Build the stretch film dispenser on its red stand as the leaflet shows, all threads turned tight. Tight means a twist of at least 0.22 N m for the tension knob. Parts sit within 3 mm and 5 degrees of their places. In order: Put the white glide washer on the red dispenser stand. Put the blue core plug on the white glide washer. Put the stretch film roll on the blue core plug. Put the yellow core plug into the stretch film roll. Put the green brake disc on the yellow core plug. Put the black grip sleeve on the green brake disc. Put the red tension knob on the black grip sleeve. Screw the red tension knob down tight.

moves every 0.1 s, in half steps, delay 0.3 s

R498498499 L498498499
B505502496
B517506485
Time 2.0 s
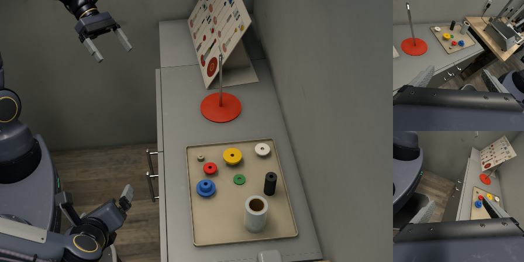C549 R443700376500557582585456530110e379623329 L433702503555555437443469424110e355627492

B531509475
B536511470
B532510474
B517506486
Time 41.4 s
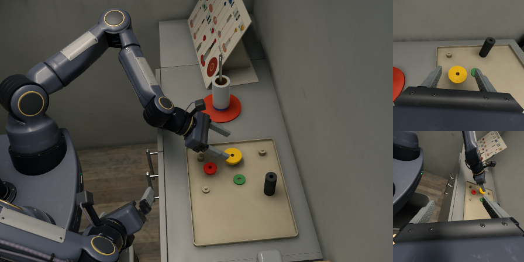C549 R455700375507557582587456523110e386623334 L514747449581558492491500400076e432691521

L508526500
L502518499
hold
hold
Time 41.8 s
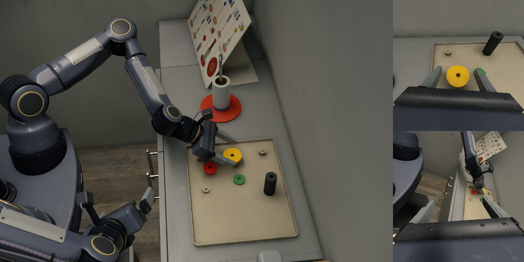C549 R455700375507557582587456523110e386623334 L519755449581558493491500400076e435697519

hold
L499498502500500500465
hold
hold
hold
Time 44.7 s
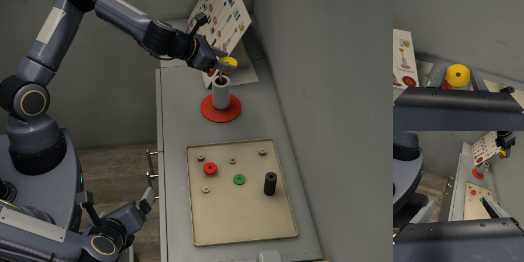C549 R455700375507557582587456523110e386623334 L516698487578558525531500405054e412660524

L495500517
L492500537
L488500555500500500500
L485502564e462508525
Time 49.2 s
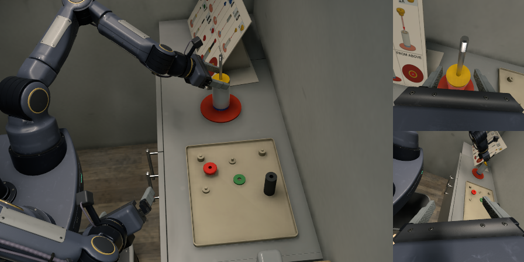C549 R455700375507557582587456523110e386623334 L512733508578558525531500405072e404681538

L453492434499512502500
L474506412501518504500e523502492
L498518400500522506500e547516486
L513528396500526506500e560522479
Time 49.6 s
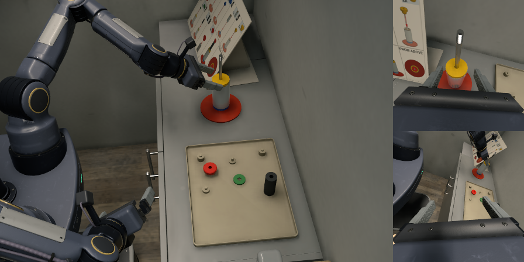C549 R455700375507557582587456523110e386623334 L506731504578558524529500404072e401677538

L519530397500528506500e563524473
L520530396500530508500e564524469
L520530396498530508500e560522468
L521528398498528506500e562526463
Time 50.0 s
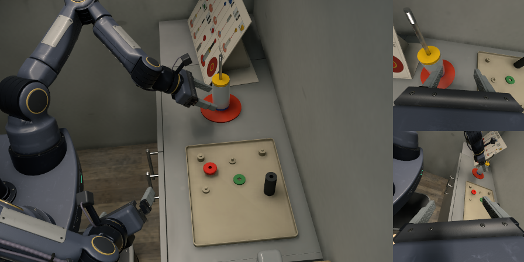C549 R455700375507557582587457523110e386623334 L504734484578561512514501401072e409679535

L521528398498524506500e563528459
L519528397499520504500e565530451
L517528405499514502500e562530446
L516524417499510502500e553526450
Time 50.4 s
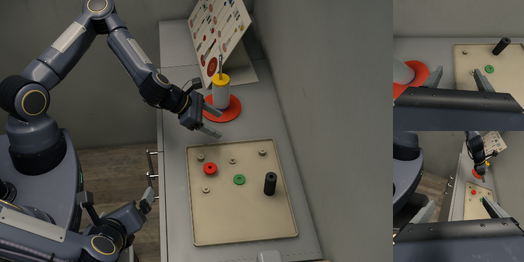C549 R455700375507557582587456523110e386623334 L509741462576565495493501400072e423684528

L515520429e546524452
L510514447500504500500e536520460
L505508466
L502504484
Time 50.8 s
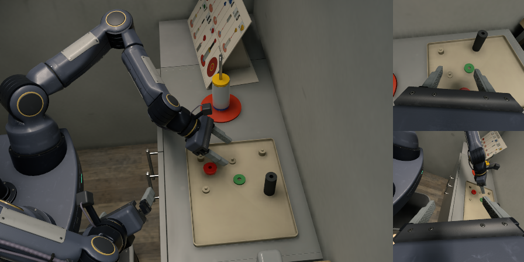C549 R455700375507557582587456523110e386623334 L513747442573567487482500402072e436690518

L500500494
hold
hold
L509510498500500500484
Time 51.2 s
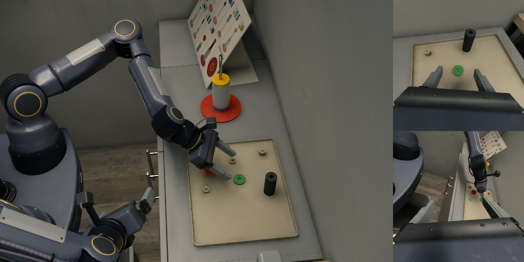C549 R455700375507557582587456523110e386623334 L515750434572567485480500402072e441693511

L518524496
L524538494
L526542495
L519540497
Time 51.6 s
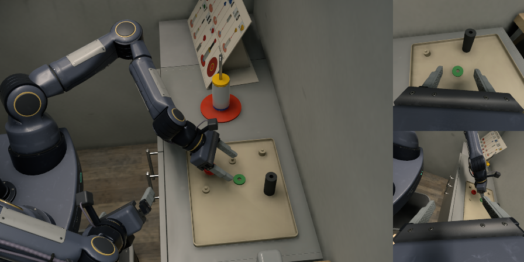C549 R455700375507557582587456523110e386623334 L517751433572567486480500402072e441694511

L515534498
L507526498
L502518499
hold
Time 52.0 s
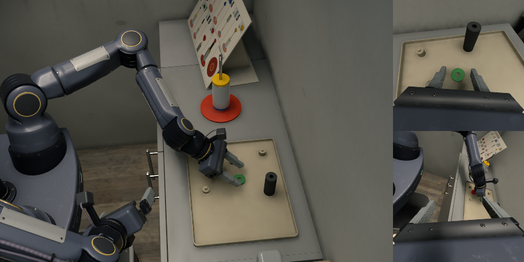C549 R455700375507557582587456523110e386623334 L522760432572568486480500402056e444700508

L499502502
hold
hold
L498498499500500500465
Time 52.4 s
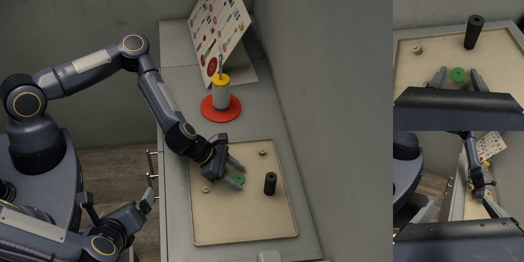C549 R455700375507557582587456523110e386623334 L523764432572567486480500402056e445703507

hold
hold
hold
hold
hold
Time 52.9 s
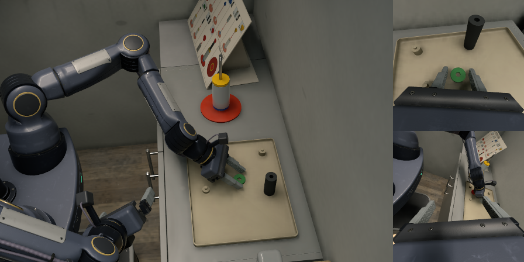C549 R455700375507557582587456523110e386623334 L523764432572567486480500402041e445703507

L498496501
L498486501
L498474501
L497454510500498500500
L497436520500494500500e488460515
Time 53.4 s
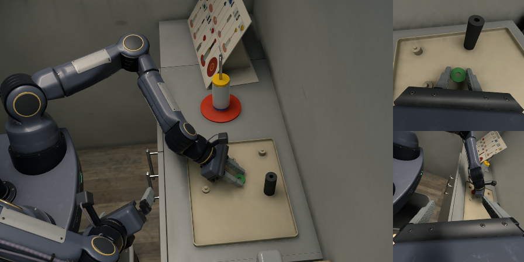C549 R455700375507557582587456523110e386623334 L523763432572568486480500402035e445702507

L494422538500490500500e479452525
L492414554500488500500e471446532
L493414566500486500500
L492420570500484500500
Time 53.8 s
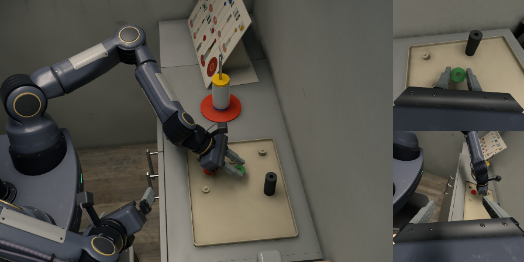C549 R455700375507557582587456523110e386623334 L523753435573567487483500401035e443696508

L491418572500478500500
L489418574500474500500
L490418578500470500500e465450515
L490420578500470500500e465456514
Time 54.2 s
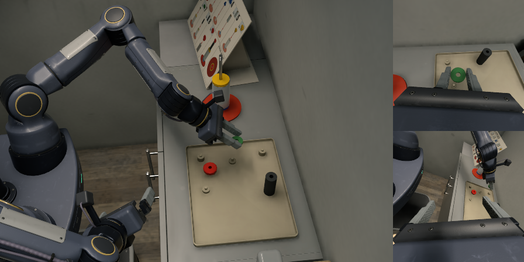C549 R455700375507557582587456523110e386623334 L521735449574567495494500400035e436684515

L489422580500472500500e463456513
L489426580500476500500e459458514
L488436586500480500500e456464517
L487444590502482501500e453472521
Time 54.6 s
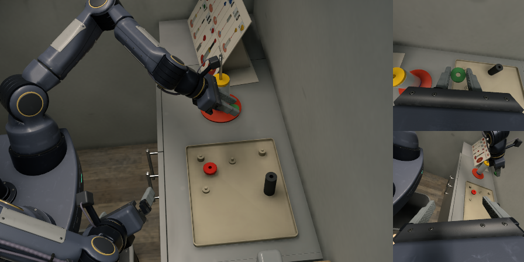C549 R455700375507556582587456523110e386623334 L519718465573567511515499401035e428673519

L488460584502488501500
L489476572500492500500
L492488554
L495494536
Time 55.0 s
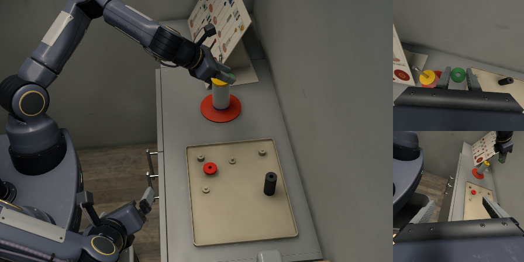C549 R455700375507557582587456523110e386623334 L516705483571568521529500404035e418665523

L497498518500498500500
hold
hold
L493500519
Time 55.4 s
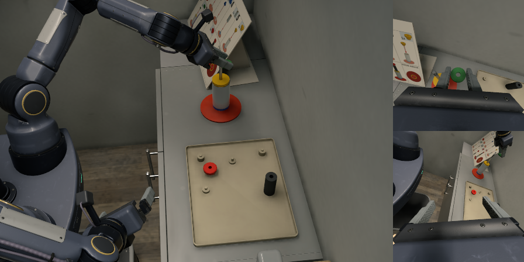C549 R455700375507557582587456523110e386623334 L515703493570568523531500405035e411664527

L489502541
L486502554
L487502557e467510524
L490502547
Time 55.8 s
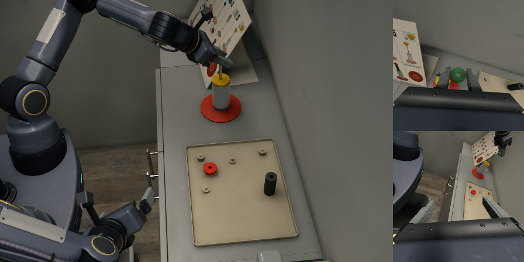C549 R455700375507557582587456523110e386623334 L514704496570568523532500405035e410664527

L491504533
L494504515
L497506503
L498508499
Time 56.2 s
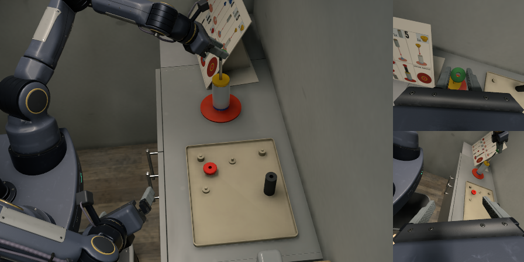C549 R455700375507557582587456523110e386623334 L512704507570568523532500405035e404665531

L498510499
L498512499
L498510499
L498506499
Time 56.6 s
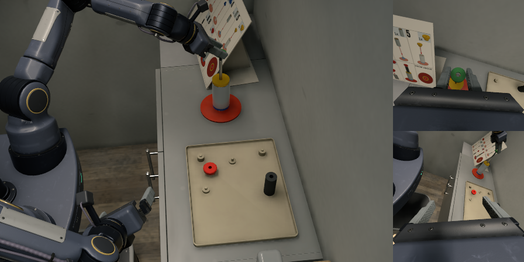C549 R455700375507557582587456523110e386623334 L512706508570568523532500405035e402665532

hold
hold
hold
L498512499
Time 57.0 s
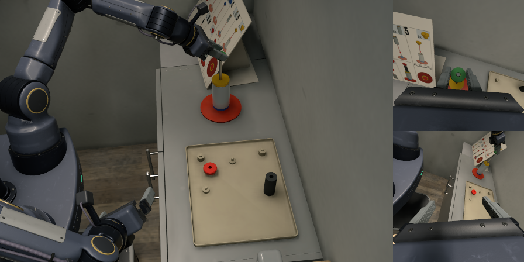C549 R455700375507557582587456523110e386623334 L512708508570568523532500405035e403666533

L498528499
L498544499
L498554499e508530510
L499560498e509536513
L498560499e510534511
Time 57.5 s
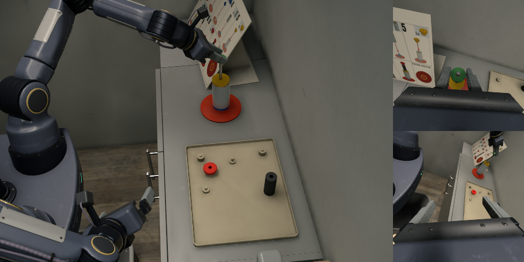C549 R455700375507557582587456523110e386623334 L512712508570568523532500405035e403667533

L496554499e508530508
L496544499
L498528499
L499518498
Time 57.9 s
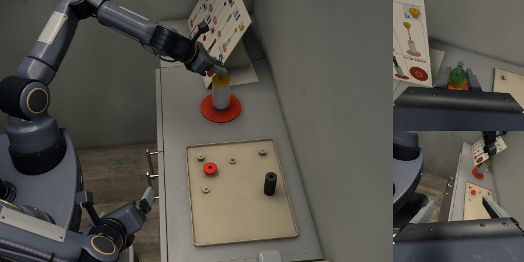C549 R455700375507557582587456523110e386623334 L512725508570568523532500405035e405674535

hold
hold
hold
L498500499500500500517
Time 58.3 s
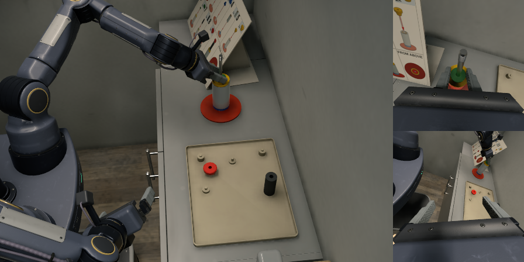C549 R455700375507557582587456523110e386623334 L512731508570568523532500405035e406678536

hold
L498498499
hold
hold
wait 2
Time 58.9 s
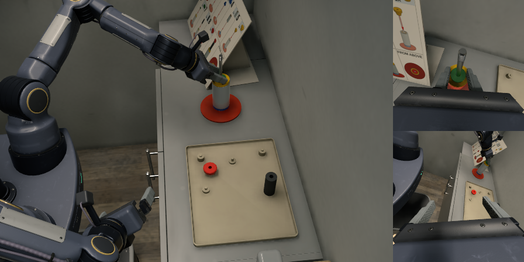C549 R455700375507557582587456523110e386623334 L512731508570568523532500405044e406678536

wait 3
L497494497
L483488487501502498500
L469482469501506498500
L473486439501508498500
L490494413501512496500e528504489
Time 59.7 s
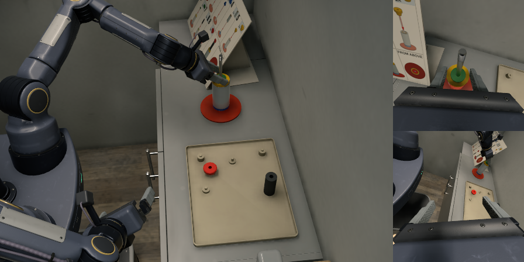C549 R455700375507557582587456523110e386623334 L512731508570568523532500405052e406678536

L513506398500518494500e550522482
L527514391500522494500e562530477
L532518388500526494500e565534472
L534518387500530492500e564540469
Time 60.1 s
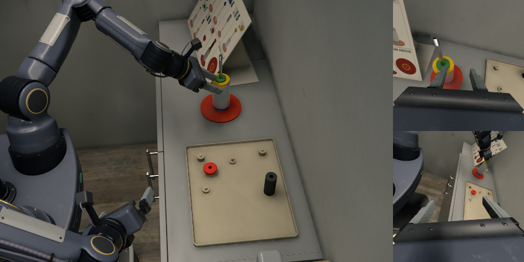C549 R455700375507557582587456523110e386623334 L508729493573566518524500403052e407676535

L534518389501532490500
L534518387499532489500
L532518386499530489500
L532518388500528492500e558538453
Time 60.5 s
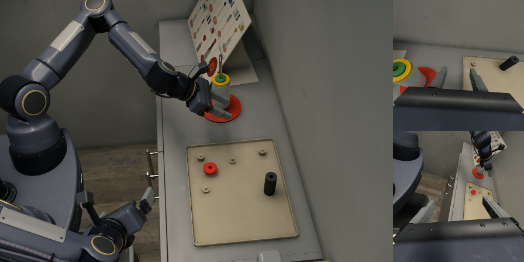C549 R455700375507557582587456523110e386623334 L516733470579562503505499400052e420683530

L531520390500522492500e561540444
L531518392500516494500e561538435
L528516404499512496500e552528437
L523514421501508498500e542522443
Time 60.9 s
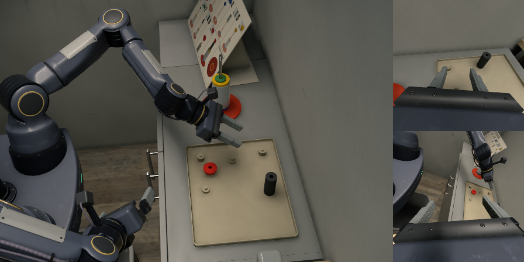C549 R455700375507557582587456523110e386623334 L523737447581557487484499401052e432690521

L515510442
L510506461
L505502481
L500500494
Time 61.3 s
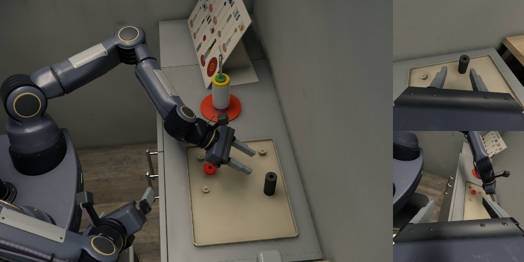C549 R455700375507557582587456523110e386623334 L529741428581555481477500403052e444696508

hold
L498498501
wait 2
L511510499
L526524495
L540534490501502498500
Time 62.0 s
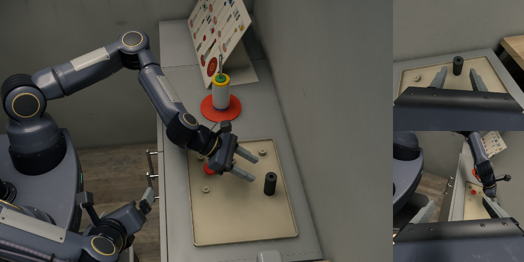C549 R455700375507557582587456523110e386623334 L531742424581555481477500403052e446698504

L545534487
L544528489
L538520489
L529512493
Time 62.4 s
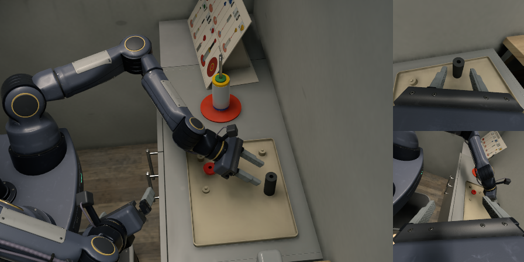C549 R455700375507557582587456523110e386623334 L536746423582554480476500403052e448701501

L520504495
hold
L500500500
hold
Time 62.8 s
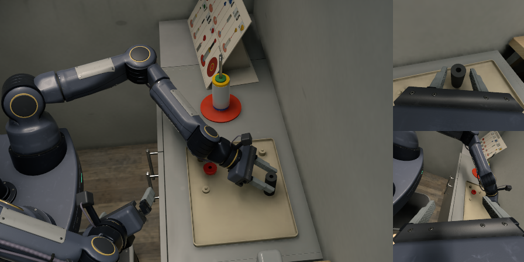C549 R455700375507557582587456523110e386623334 L544751421582554480476501403052e451704494

hold
L498498499498500499465
hold
L499498502500500500500
